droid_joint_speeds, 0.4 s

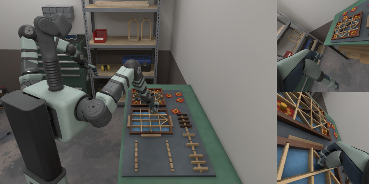R joints 118 1 4 89 14 9 8, 609 -233 33, 0 -5 -100, 98 -21 1, 0, tips 12 32 104, 19 46 105, 5 45 105, -8 36 47. L joints 161 24 27 124 35 -4 -6, 482 185 253, 0 0 -100, -100 0 0, 81, tips 13 10 103, 18 -89 104, 3 -89 105, -11 -90 102. Torso joints 709. Base. Camera -457 -706 834, 76 43 -48, 49 -87 1

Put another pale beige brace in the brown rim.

[0.02, 0.00, 0.00, 0.01, 0.00, -0.01, 0.00, 0.97, -0.006, -0.056, 0.023, 0.004, 0.026, 0.010, 0.001, 0.025, 0.013, 0.000, 0.000, 0.000, 0.00, 0.00, 0.00, 0.00, 0.00, 0.00, 0.00, 0.00, 0.000, 0.000, 0.000, 0.000, 0.000, 0.000, 0.000, 0.000, 0.000, 0.000, 0.000, 0.000, 0.000, 0.000, 0.000, 0.000]
